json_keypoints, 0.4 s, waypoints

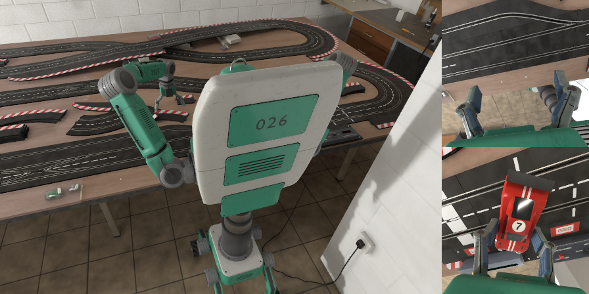R 451 -492 96, 3 -2 -100, -47 -88 0, 59. L 471 219 268, 0 0 -100, 0 -100 0, 116. Base. Camera -719 332 1080, 70 -23 -68, -29 -96 2
{"right": {"points": [447.4, -489.4, 216.4, 469.4, -456.9, 96.3, 432.0, -526.4, 96.6]}, "left": {"points": [470.8, 218.7, 388.0, 470.6, 150.8, 268.0, 470.6, 286.8, 268.1]}, "base": [0.0, 0.0, 0.000]}

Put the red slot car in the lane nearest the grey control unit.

{"right": {"points": [435.0, -585.6, 214.6, 465.3, -569.8, 94.4, 409.7, -611.1, 95.0]}, "left": {"points": [470.7, 218.9, 388.1, 470.5, 150.9, 268.0, 470.5, 286.9, 268.1]}, "base": [0.0, -0.1, 0.000]}
